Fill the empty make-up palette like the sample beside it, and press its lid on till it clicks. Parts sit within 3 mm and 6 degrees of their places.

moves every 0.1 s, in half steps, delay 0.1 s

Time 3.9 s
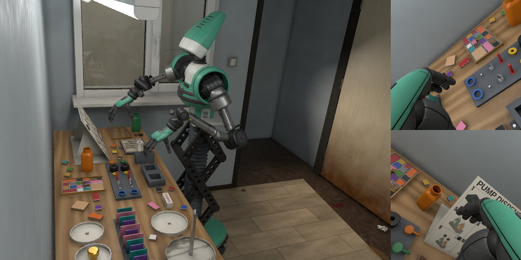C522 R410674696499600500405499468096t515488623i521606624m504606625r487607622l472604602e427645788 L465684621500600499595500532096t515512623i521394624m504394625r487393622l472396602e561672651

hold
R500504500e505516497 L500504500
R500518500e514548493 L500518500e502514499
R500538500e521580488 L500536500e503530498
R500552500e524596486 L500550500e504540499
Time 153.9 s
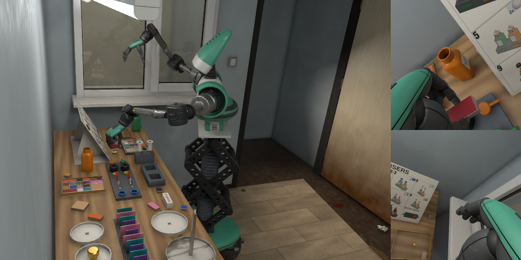C522 R411609794499600500400499501096t515488623i521606624m504606625r487607622l472604602e475617845 L403705684507600504593492535013t515474624i515436626m506455562r490457556l478458551e480637632

L500516637503500498500e425510575
L498522636503500498500e427514585
L495526636503500498500e431518595
L495530636503500498500e438524602
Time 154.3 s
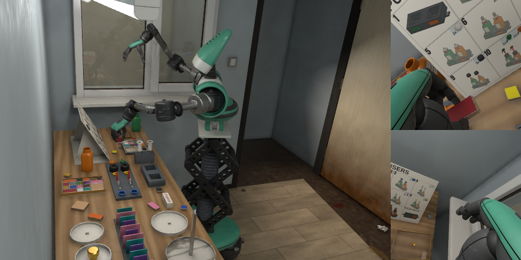C522 R411609794500600500400500501096t515488623i521606624m504606625r487607622l472604602e475617845 L403708711509599506593489535013t515474624i515436626m506455562r490457556l478458551e466639648

L495532636503500498500e448526605
L495532636503500498500e456528614
L492532635504500499500e465528620
L494534627504500499500e478528614
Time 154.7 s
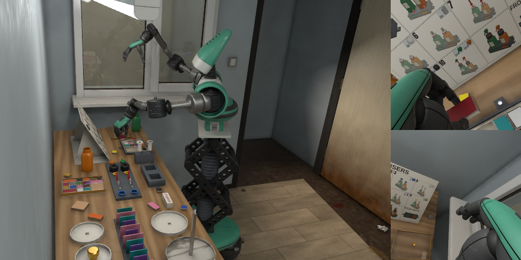C522 R411609794500600500400500501096t515488623i521606624m504606625r487607622l472604602e475617845 L402715739512599508593486535013t515474624i515436626m506455562r490457556l478458551e457645671

L495534612504500499500e488528604
L498534586
L496532558
L498528533
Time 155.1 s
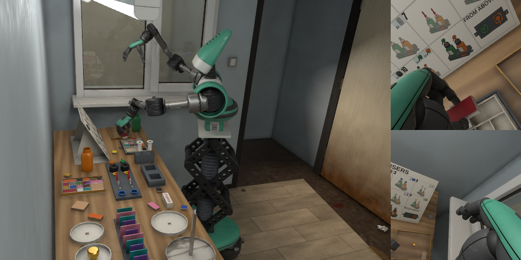C522 R411609795500600500400500501096t515488623i521606624m504606625r487607622l472604602e475617845 L402722760513599510592484535013t515474624i515436626m506455562r490457556l478458551e456650689

L498522516
L499514503
hold
hold
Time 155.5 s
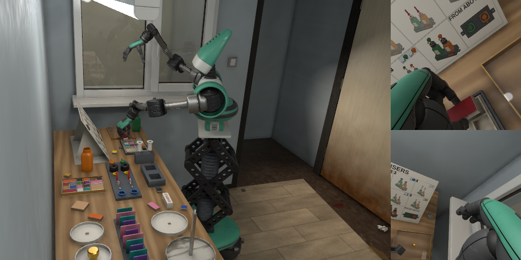C522 R411609794500600500400500501096t515488623i521606624m504606625r487607622l472604602e475617845 L402726763512599511592485535013t515474624i515436626m506455562r490457556l478458551e456652692

L500500500
hold
hold
L499504503
L499508506
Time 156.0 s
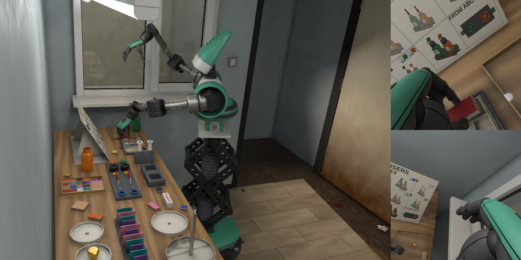C522 R411609794500600500400500501096t515488623i521606624m504606625r487607622l472604602e475617845 L401727763512599511592485535013t515474624i515436626m506455562r490457556l478458551e456652692

L502514506
L502516503
L501516502
L500512500
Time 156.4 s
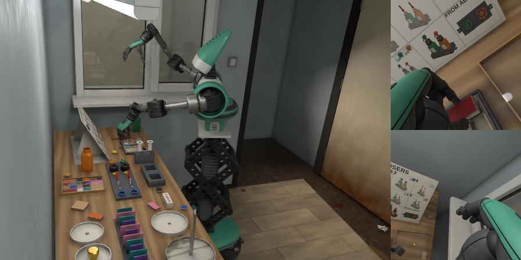C522 R411609794500600500400500501096t515488623i521606624m504606625r487607622l472604602e475617845 L402730764512599511592485535013t515474624i515436626m506455562r490457556l478458551e457654694

L500506500
L499504498
L498500497
L497500492
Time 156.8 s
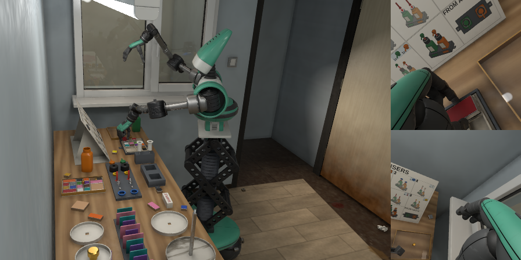C522 R411609794500600500400500501096t515488623i521606624m504606625r487607622l472604602e475617845 L401731763512599511593485535013t515474624i515436626m506455562r490457556l478458551e457655694

L498500494499500503500
L503502498497500507500
L506502501495500513500
L507504503494500516500
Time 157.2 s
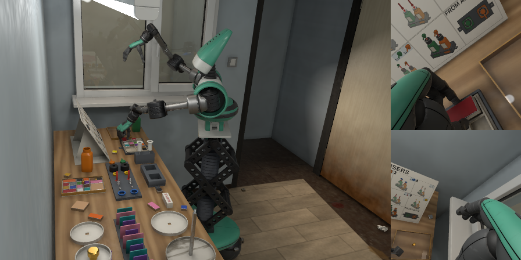C522 R411609794500600500400500501096t515488623i521606624m504606625r487607622l472604602e475617845 L401731763508599509593489535013t516474624i515436626m506455562r490457556l478458551e457655693

hold
hold
hold
Lt500494499i501506498
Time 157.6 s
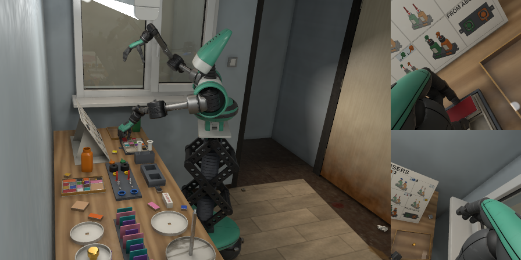C522 R411609794500600500400500501096t515488623i521606624m504606625r487607622l472604602e475617845 L402732763503600507593494535013t515474624i515436626m506455562r490457556l478458551e457655694

L500502500t499500500i500501500
Lt500501500i500499500
L500500500t500502500i500499500
L500496500i500498500
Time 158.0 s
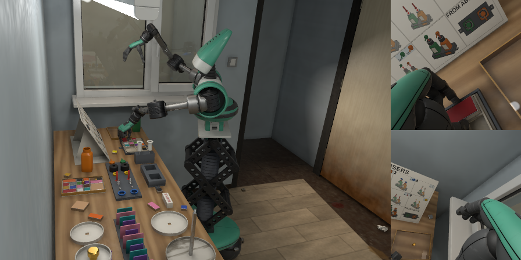C522 R411609794500600500400500501096t515488623i521606624m504606625r487607622l472604602e475617845 L402732763503600507593494535016t515476624i515434626m506455562r490457556l478458551e457655694

L500492500t501502500i500497500e497488502
L501478497t500508500i500490500m500501504r500501504l501502502
L501460490498500501500t500510500i500488500l500501503
L502440467498496501500t500507500m500500506r500502507l501502505
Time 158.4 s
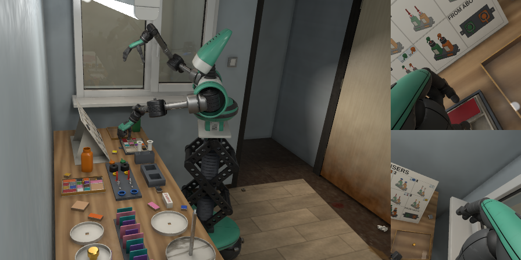C522 R411609794500600500400500501096t515488623i521606624m504606625r487607622l472604602e475617845 L402728763503600507593495535027t515483624i515426626m506456565r490458559l478459553e456652692

L503430440497494499500m500500506r500500504l500501504
L505434403497494499500m500500506r500499503
L507446377496492498500m500501505r500500502l500500502e507458389
L509464359496492498500r500500502e519462381
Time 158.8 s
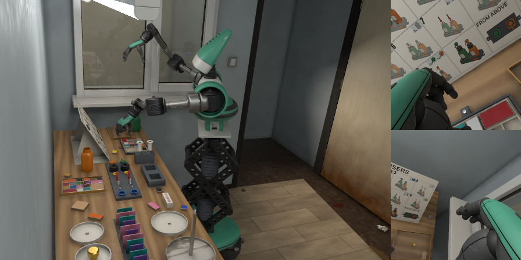C522 R411609794500600500400500501096t515488623i521606624m504606625r487607622l472604602e475617845 L402715746502600506592496539032t515486624i515421626m506456572r490458563l478460557e456645676

L511478355496492498500l501500502e530472386
L513490354494492499500r500501501e543482384
L516496355494490499500r500501501e550486394
L521500356495490496500e559486398
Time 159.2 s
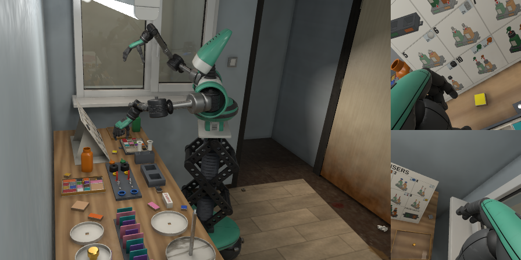C522 R411609794500600500400500501096t515488623i521606624m504606625r487607622l472604602e475617845 L404712717502600503590497544032t515486624i515421626m506457574r490459565l479460559e463640653

L524500356495490496500r500501501e566488405
L528498358496492498500e576486408
L533500360494492499500
L540500362494492499500
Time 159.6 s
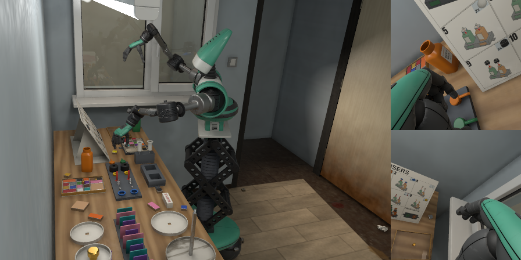C522 R411610794500600500400500501096t515488623i521606624m504606625r487607622l472604602e475617845 L409712688503600500587497550032t515486624i515421626m506457574r490460566l479460559e478638634

L544498364496490498500
L549498366496490498500
L553500368496492498500
L559500369494492499500
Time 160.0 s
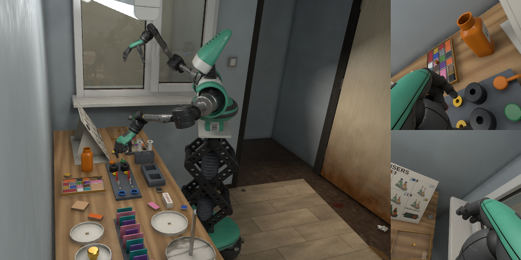C522 R411609794500600500400500501096t515488623i521606624m504606625r487607622l472604602e475617845 L419712661504600497583498555032t515486624i515421626m506457574r490460566l479460559e499638620

L563500371496492498500
L568498375496490498500
L574500378496490498500
L578500380496492498500e620500496
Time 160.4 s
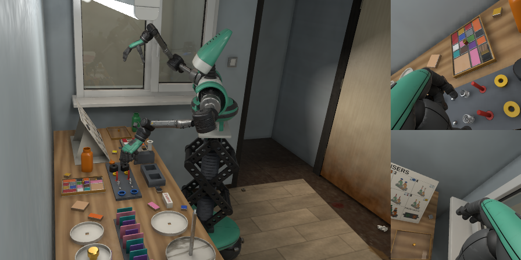C522 R411609794500600500400500501096t515488623i521606624m504606625r487607622l472604602e475617845 L432712635506600495580498560032t515486624i515421626m506457574r490460566l479460559e522638615

Re497502499 L579500382496492498500e617504506
L582502385496492498500
L583506387496490501500
L590522387496492498500
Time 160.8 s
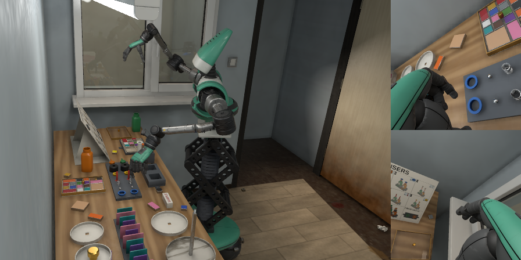C522 R411609794500600500400500501096t515488623i521606624m504606625r487607622l472604602e475618845 L448713611507599493576499565032t515486624i515421626m506457574r490460566l479460559e544638617

L586528392496492498500
L573542408496492498500
L557552428496492498500e523502509
L536556454e504510502
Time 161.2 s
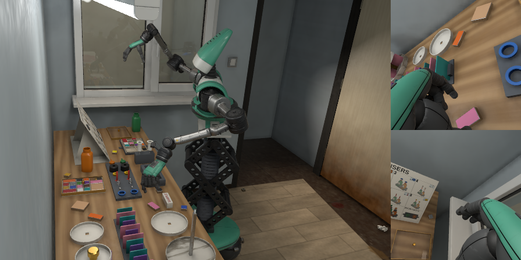C522 R411609794500600500400500501096t515488623i521606624m504606625r487607622l472604602e475618845 L464721592509599491573500569032t515486624i515421626m506457574r490460566l479460559e555637620

L519548475497496499500
L508536490
L502522499
hold
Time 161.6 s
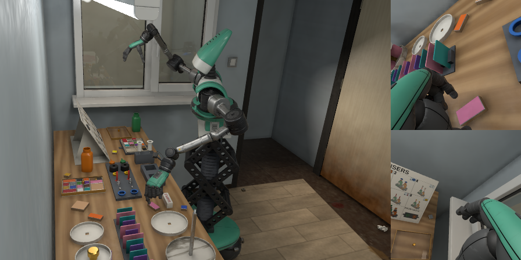C522 R411609794500600500400500501096t515488623i521606624m504606625r487607622l472604602e474618845 L466729589510599490572500570032t515486624i515421626m506457574r490460566l479460559e553638619

hold
L500500500
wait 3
L497512499t499497500i500504500
L496524498t499495500i500506500
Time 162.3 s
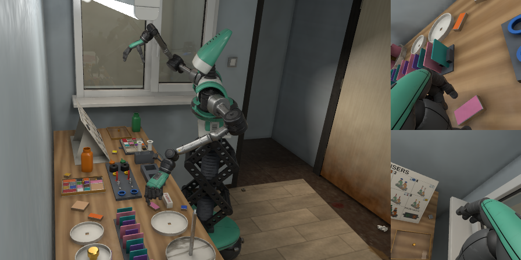C522 R411609794500600500400500501096t515488623i521606624m504606625r487607622l472604602e474618845 L466729589510599490571500570031t515486624i515421626m506457574r490460566l479460559e552638619

L496528498i500506500
L498524497t500495500i500507500
L497514499t500496500i500507500
L500506500t500496500i500507500
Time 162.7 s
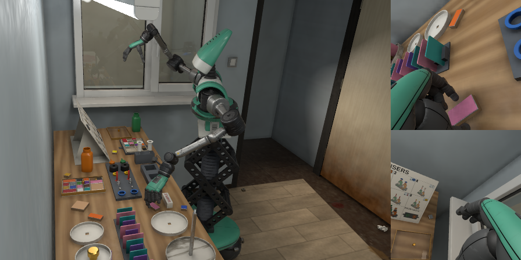C522 R411609794500600500400500501096t515488623i521606624m504606625r487607622l472604602e474618845 L465735588510599490572500570022t515480625i515429626m506457574r490460566l479460559e549639618

Lt500496500i500508499
Lt500495500i500508500
L500500500t500495500i500507500
Lt500497499i500503499
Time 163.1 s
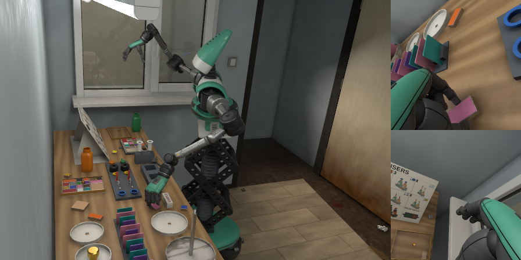C522 R411609794500600500400500501096t515488623i521606624m504606625r487607622l472604602e474618845 L465735588510599490572500570015t515476625i515436626m506457574r490460566l479460559e549639618

Lt501493498i501507497m500500499r500500498l500500499
Lt501488497i502511496m500500497r500500497l500500497
Ll501500497
Lt501487497i502512496m500500497r500500497
Lm500500497r500500497l501499498
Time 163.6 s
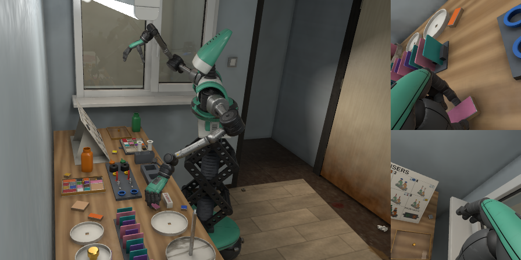C522 R411609794500600500400500501096t515488623i521606624m504606625r487607622l472604602e474618845 L465735588510599490572500570013t515476624i515437625m506456571r490460563l479460556e549639618

Lm500500497l500500498
Lm500500497r500500497l500500498
L500490500m500500497l500500498
L499472503m500500497r500499497l500499498
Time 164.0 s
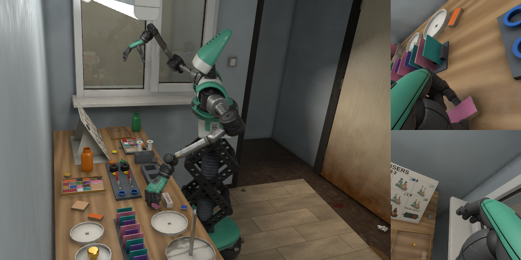C522 R411609794500600500400500501096t515488623i521606624m504606625r487607622l472604602e474618845 L465735588510599490572500570013t515476624i516438625m506456568r490460560l479460554e549639618

L497446507500502500500
L495420513502504499500m500500497r500499498l500499498e535488513
L486400526502506496500e535486513
L477386544502508496500e524492510
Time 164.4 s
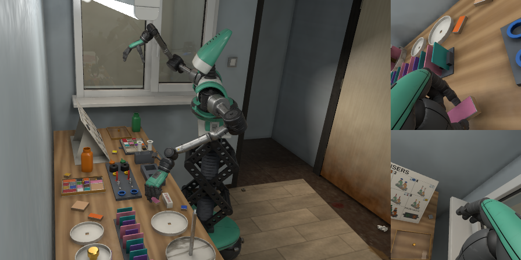C522 R411609794500600500400500501096t515488623i521606624m504606625r487607622l472604602e474618845 L464723590510599490573500569013t515476624i515438625m506456564r490459557l478459552e555637620

L467388566502510496500m500499499r500499499e508494504
L459398583502510496500e491496497
L453414599503508493500e467502486
L449430611503508493500i502511497r499498499
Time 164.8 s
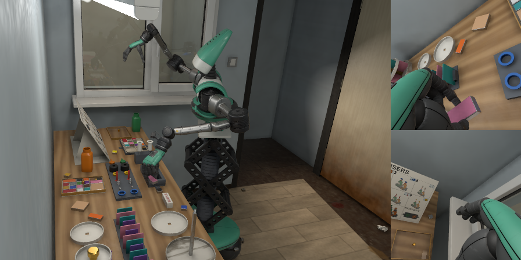C522 R411609794500600500400500501096t515488623i521606624m504606625r487607622l472604602e474618845 L458702604512599490577497564014t515476624i515438625m506455563r490459556l478459551e554636620

L445444619502508496500
L446458623502508496500
L448466627502508496500
L452476629503510493500
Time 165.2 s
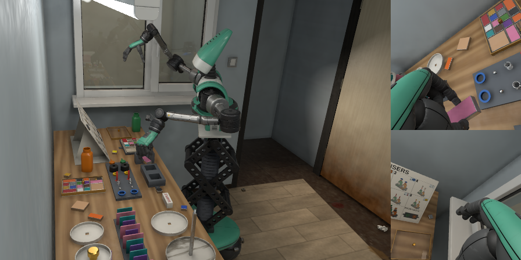C522 R411609794500600500400500501096t515488623i521606624m504606625r487607622l472604602e474618845 L448691627514599491580494560014t515475624i516437626m506455563r490457556l478459551e538636615

L454484629501510494500
L457490633501508494500
L459492633502508496500
L463496635502508496500e365494528
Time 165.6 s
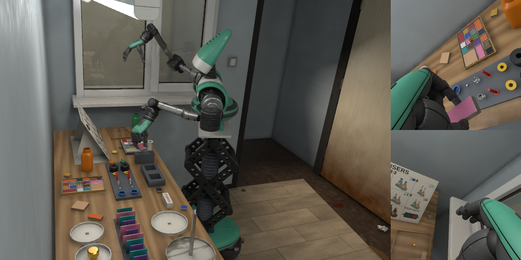C522 R411609794500600500400500501096t515488623i521606624m504606625r487607622l472604602e474618845 L439688654517598491583491555014t515475624i516437626m506455563r489457556l478459551e513635616

L468500635502508496500
L471502635502508496500
L474508638502508496500
L479512637502510496500e383500581
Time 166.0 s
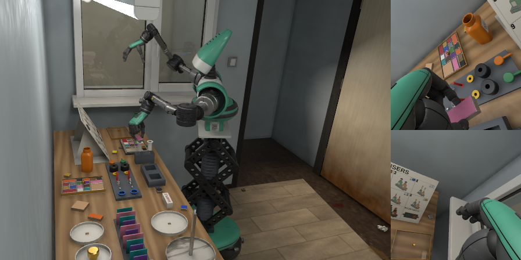C522 R411609794500600500400500501096t515488623i521606624m504606625r487607622l472604602e474618845 L433688681519598492586487550014t515475624i516437626m506455563r489457556l478459551e487635627

L483520637502510496500e393504591
L485526635502508496500e403508599
L488540633502508496500e415520603
L489552630502508496500e427526607
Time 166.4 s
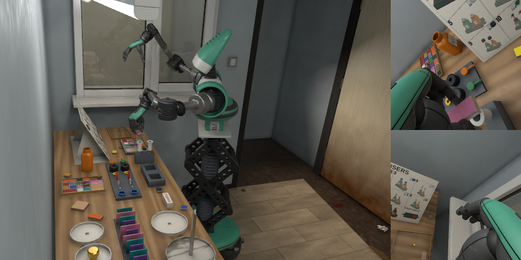C522 R411610794500600500400500501096t515488623i521606624m504606625r487607622l472604602e474618845 L430693709522597491588484545014t515475624i516437626m506455563r489457556l478459551e467637646

L492568621502510496500
L495586607502510496500t502488498
L496594584501508497500
L497596560502506499500
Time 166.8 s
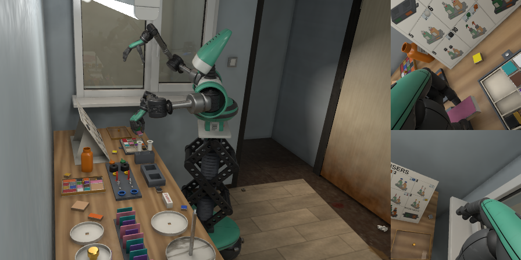C522 R411609794500600500400500501096t515488623i521606624m504606625r487607622l472604602e474618845 L428708732525596490590480539014t515475624i516437626m506455563r489457556l478459551e458645666

L497586536502506499500e497538538
L498570516e501526519
L499548503503504501500
L502532499
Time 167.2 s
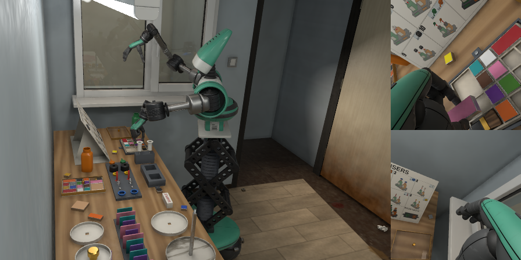C522 R411609794500600500400500501096t515488623i521606624m504606625r487607622l472604602e474618845 L428724739526596489591479537014t516475624i516437626m506455563r489457556l478459551e458651672

L499516498
L500506500500500500500
hold
L500498500
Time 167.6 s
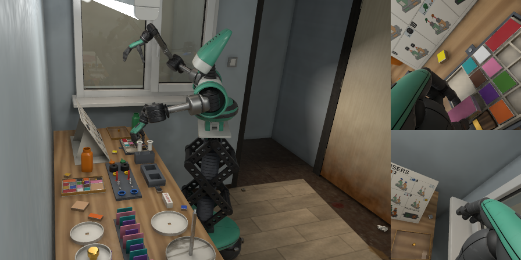C522 R411609794500600500400500501096t515488623i521606624m504606625r487607622l472604602e474618845 L428727739526596490591479536014t516475624i516437626m506455563r489457556l478459551e458652672

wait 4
L502500499
hold
hold
hold
L496500501
L491504501
